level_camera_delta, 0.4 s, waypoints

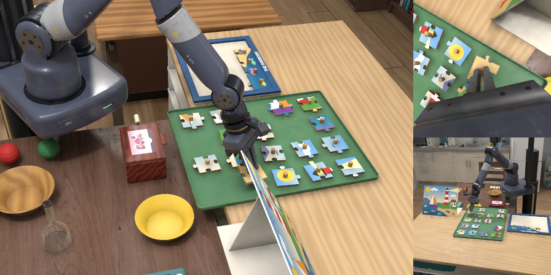R 149 951 963, 33 93 -18, -48 1 -88, 10. Base. Camera 1011, 2 66 75, 100 -3 0

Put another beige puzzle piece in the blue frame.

R500473658500503500490 B500500500
